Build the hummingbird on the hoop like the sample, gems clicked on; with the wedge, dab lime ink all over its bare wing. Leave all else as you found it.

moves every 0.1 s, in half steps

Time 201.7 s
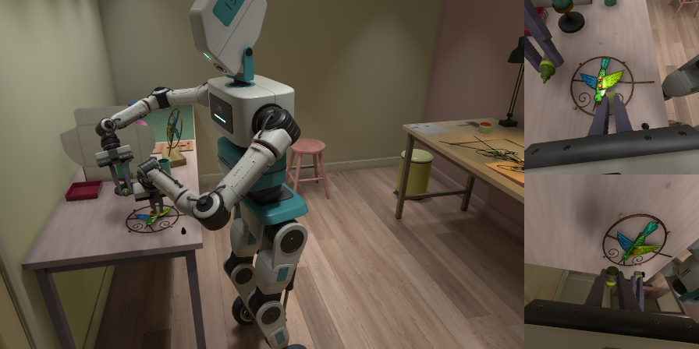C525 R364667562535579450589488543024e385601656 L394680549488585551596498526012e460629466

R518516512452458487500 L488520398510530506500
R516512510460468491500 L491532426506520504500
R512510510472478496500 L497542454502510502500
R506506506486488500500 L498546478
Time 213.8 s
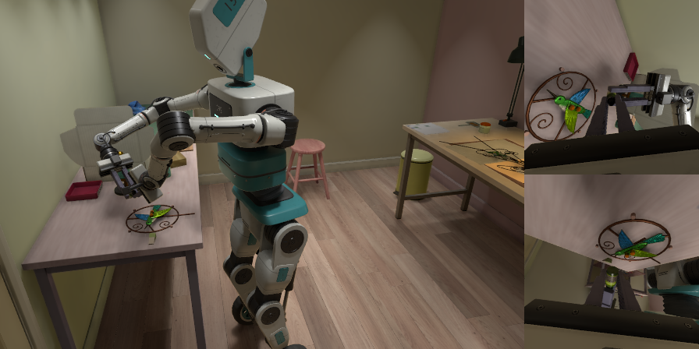C525 R368671565554559439575500566024e386610653 L371666562445555562449418528017e439576476

L500502498
hold
hold
hold
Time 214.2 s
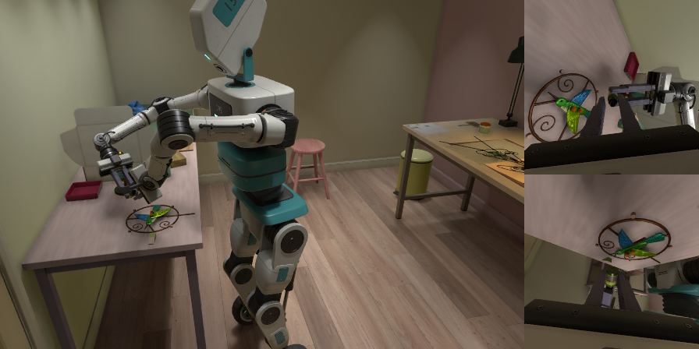C525 R368670565554558439574500567024e386610653 L371666562445556562449419528029e439575477

L506492494
L518480480
L526472470
L528472470
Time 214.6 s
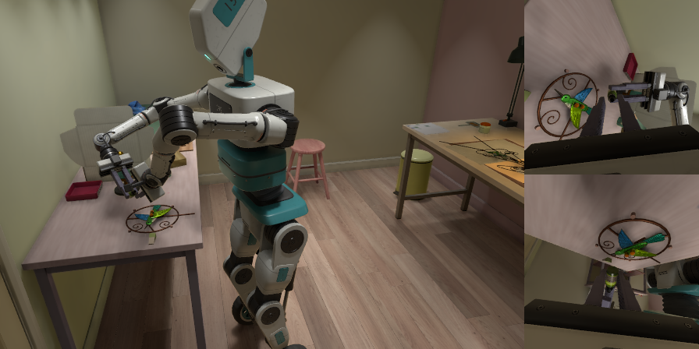C525 R368671565554558439574500567024e386610653 L375661557445556562449419528029e442571473

L522478478
L510490490
hold
hold
